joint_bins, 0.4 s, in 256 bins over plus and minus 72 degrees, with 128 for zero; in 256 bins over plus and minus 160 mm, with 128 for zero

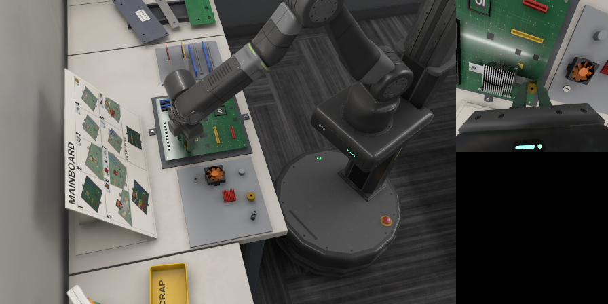R joints 16 48 74 0 57 167, 585 -219 893, 0 0 -100, 5 100 0, 20. Torso joints 449. Base. Camera 948 420 1882, -36 -45 -82, -79 61 1

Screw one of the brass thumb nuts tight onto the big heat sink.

128 128 128 128 128 128 82 128 128 128 128
